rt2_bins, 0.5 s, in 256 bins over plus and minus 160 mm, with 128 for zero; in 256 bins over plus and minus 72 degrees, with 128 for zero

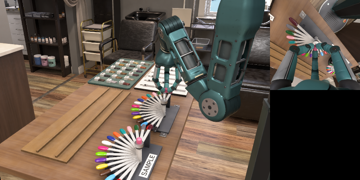R 242 -204 1027, -1 -1 -100, -9 100 -1, 9, tips 0 -12 152, 10 6 152, -13 8 151. Base. Camera 208 641 1401, 16 -90 -42, -98 -18 0

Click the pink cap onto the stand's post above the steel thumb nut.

0 130 133 118 128 128 129 255 128 128 128 128 128 128 128 128 128 128 128 128
